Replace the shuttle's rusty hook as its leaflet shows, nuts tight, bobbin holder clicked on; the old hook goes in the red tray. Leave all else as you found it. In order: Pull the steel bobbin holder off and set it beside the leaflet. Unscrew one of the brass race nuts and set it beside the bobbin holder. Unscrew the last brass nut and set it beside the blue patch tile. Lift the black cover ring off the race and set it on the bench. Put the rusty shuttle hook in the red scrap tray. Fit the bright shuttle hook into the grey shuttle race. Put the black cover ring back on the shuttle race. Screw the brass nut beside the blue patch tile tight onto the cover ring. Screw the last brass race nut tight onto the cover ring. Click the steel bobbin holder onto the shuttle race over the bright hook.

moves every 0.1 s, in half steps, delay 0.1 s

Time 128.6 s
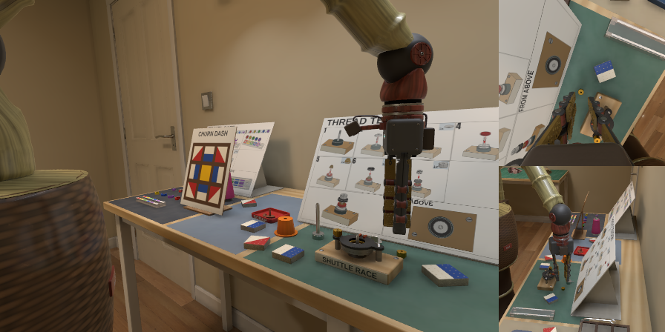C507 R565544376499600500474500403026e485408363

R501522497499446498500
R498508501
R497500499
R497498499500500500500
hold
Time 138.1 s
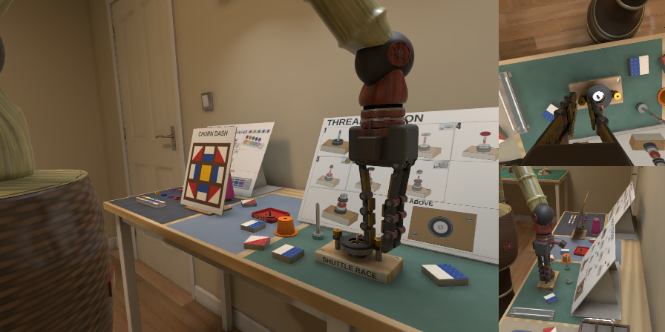C507 R551545365500600500430500571022e478400357

R495498497500378500500
R497498497500378500500
R497498499500378500500
R497498499502378499500
R498498501502378499500
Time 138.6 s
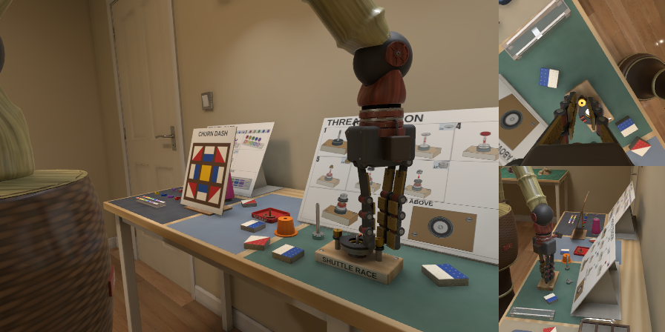C507 R550545365500600500405500468022e478400357

R497498499500376500500
R497498499500376500500
R496498501500378500500
R496498501500378500500
R498496501500378500500
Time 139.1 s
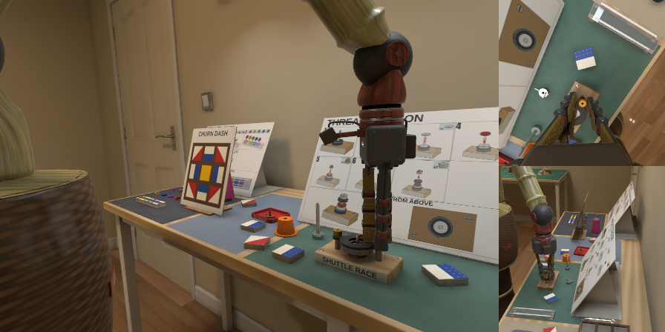C507 R551545365500600500488500401022e478400357

R497496499501378502500
R497498499501378502500
R500496500502378499500
R498496501502376499500
R497496499500376500500
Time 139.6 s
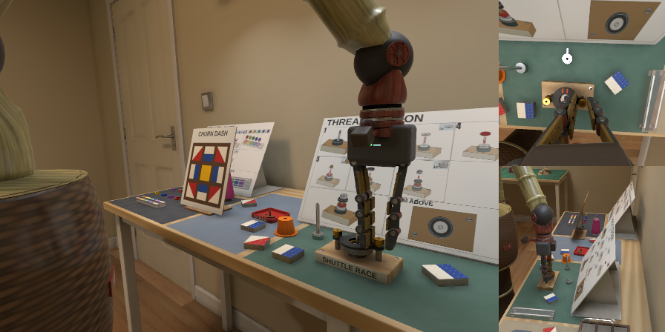C507 R551545365500600500584500446022e478400357

R498496501500378500500
R498496501502378499500
R498496501502378499500
R497496499502378499500
R498496501500378500478
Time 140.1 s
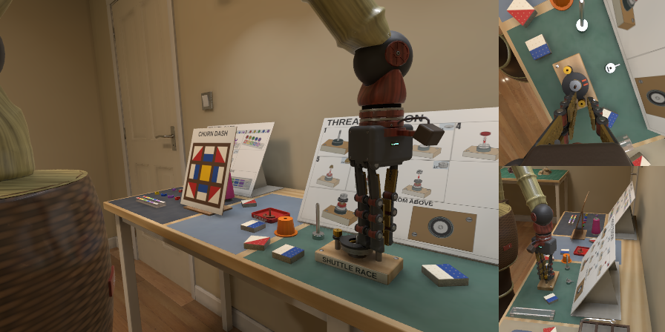C507 R550545365500600500585500553022e478400357

R498496501500378500500
R498496501502386499500
R498496501502428499500
R497496499500472500500
hold
